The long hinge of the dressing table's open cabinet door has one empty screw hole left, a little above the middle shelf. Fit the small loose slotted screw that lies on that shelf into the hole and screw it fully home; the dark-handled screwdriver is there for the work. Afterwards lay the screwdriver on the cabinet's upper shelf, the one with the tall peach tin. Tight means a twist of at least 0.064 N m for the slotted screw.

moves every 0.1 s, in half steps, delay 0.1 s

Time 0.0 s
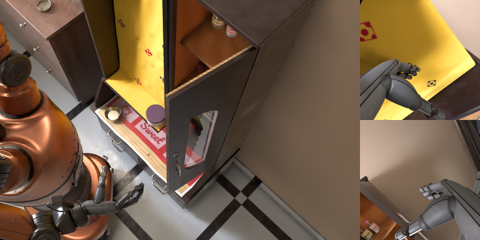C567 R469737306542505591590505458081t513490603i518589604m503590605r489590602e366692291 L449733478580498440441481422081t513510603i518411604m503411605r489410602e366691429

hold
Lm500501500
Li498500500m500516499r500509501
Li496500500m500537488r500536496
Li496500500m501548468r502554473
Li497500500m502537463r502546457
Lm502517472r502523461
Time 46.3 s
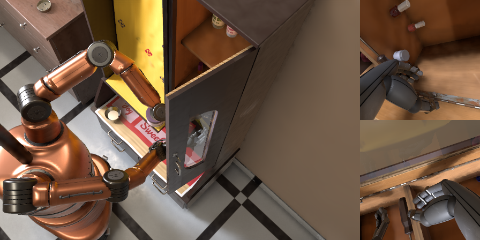C567 R532877392550423539585552496013t512527604i518552605m503552605r489553603e448855331 L541843395589482459458433439056t513494604i518426605m503425605r490424602e436804440

L488492509534504516500i500505500m500505500r500505500
L486492509534504516500t500496500i500503500m500503500r500505500
L487494507534502516500t500501500m500501500
L487494507534502516500t500494499i500506499m500503499
L489494508533506515500t500498500i500501500m500501500
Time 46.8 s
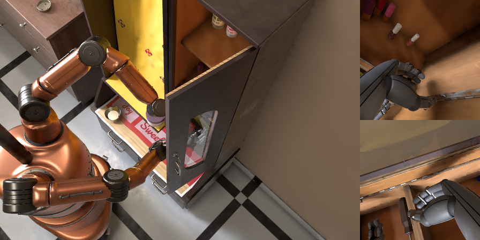C567 R532877392550423539585552496013t512527604i518552605m503552605r489553603e448855331 L538842397589509455465450421039t513487605i518436606m504435605r490435602e431793435

L493496510532508517500t500492499i500504499m500502499
L495498509531510519500t500501500i500497500m500500501
L498500508531512519500
L500502509530514521500
L501504512527516521500
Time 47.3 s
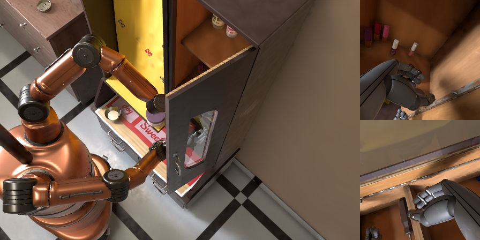C567 R532877392550423539585552496013t512527604i518552605m503552605r489553603e448855331 L536843399581537454464470412034t513483604i518438605m504437605r490436602e428786430

L501504510527516521500
L501502510527516521500
L502502508527516521500
L502504508527516521500
L502506508529516522500
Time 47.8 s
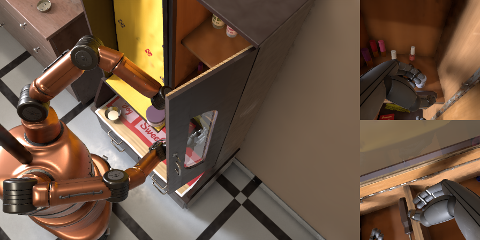C567 R532877392550423539585552496013t512527604i518552605m503552605r489553603e448855331 L536845402565562456456484412036t513485604i518436605m504437606r490436602e428784427

L502506508529518522500
L502506508527518521500
L501506510527516521500
L502504508527516521500
L503506506527516521500
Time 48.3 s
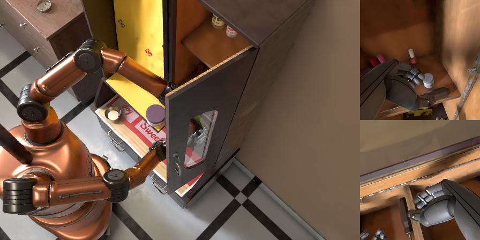C567 R532877392550423540585552496013t512527604i518552605m503552605r489553603e448855331 L536847405544583467444496417036t513485604i518436605m504437606r490436602e431787426

L502506508527516521500
L502506508526516523500
L502508508527516521500
L503512506527516521500
L502516505525516520500
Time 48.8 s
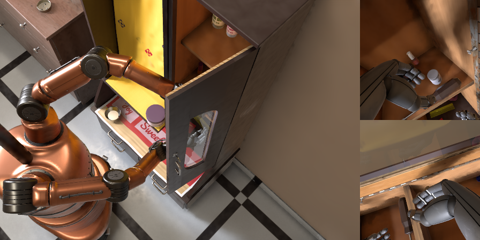C567 R532877392550423539585552496013t512527604i518552605m503552605r489553603e448855331 L536850408522596484432503426036t513485604i518436605m504437606r490436602e436793422

L502520505521512516500
L500522504513508509500
L500526500506504506500
L500524500
hold
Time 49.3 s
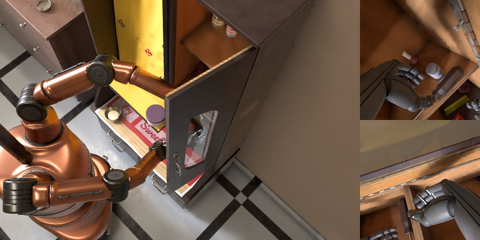C567 R532877392550423539585552496013t512527604i518552605m503552605r489553603e448855331 L536855409508600498425505434036t513485604i518436605m504437606r490436602e440798419

hold
hold
Le501506510
L500500500e503514520
Le505522525
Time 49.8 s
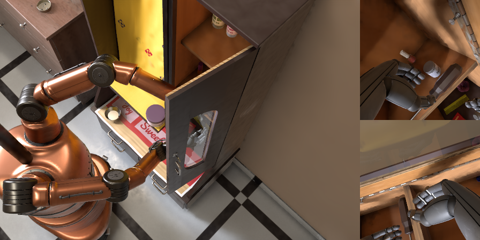C567 R532877392550423539585552496013t512527604i518552605m503552605r489553603e448855331 L536857409508600498425505434036t513485604i518436605m504437606r490436602e440799419

Le505526525
Le505528525
L497500501e507530524
Le507530522
Le508534518
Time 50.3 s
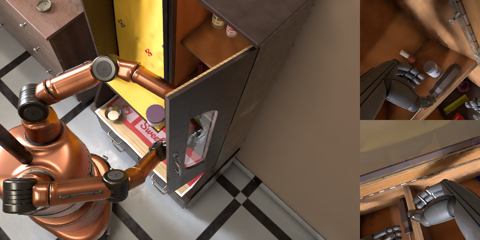C567 R532877392550423540585552496013t512527604i518552605m503552605r489553603e448855331 L536857409508600498425505434036t513485604i518436605m504437606r490436602e442807427

L500500500e508532515
Le505526512
hold
hold
hold
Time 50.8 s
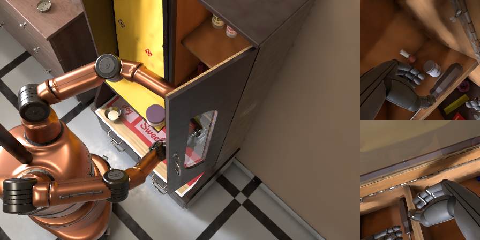C567 R532877392550423540585552496013t512527604i518552605m503552605r489553603e448855331 L536857410509600498425505434036t513485604i518436605m504437606r490436602e443813429

L499518497
L498536495
L499538497
L500528500
L500516500
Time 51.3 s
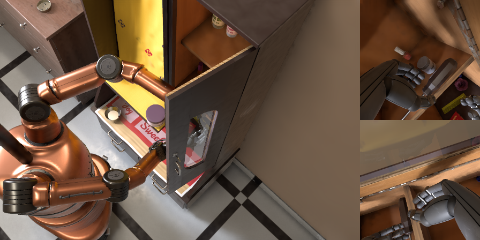C567 R532877392550423539585552496013t512527604i518552605m503552605r489553603e448855331 L536863409509600498425505434036t513485604i518436605m504437606r490436602e444815430

hold
hold
hold
Lt500490500i500510500m500506499r500505500
hold
Lt500496500i500504500r500505500
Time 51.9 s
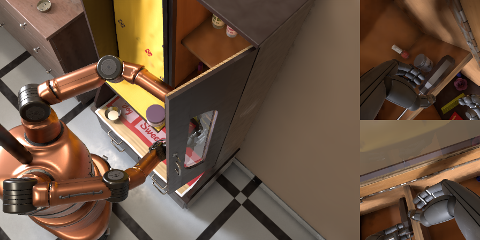C567 R532877392550423539585552496013t512527604i518552605m503552605r489553603e448855331 L536865409509600498425505434029t513481604i518440605m504439605r490438602e444816430

Lt500497500i500504500m500505500r500505500
Lt500501500i499500500m500499500r500507500
Lt501486496i499509498m500503499r500504500
Lt503472489i499516494m500506497r500504500
Lt504466483i499521491m500510496
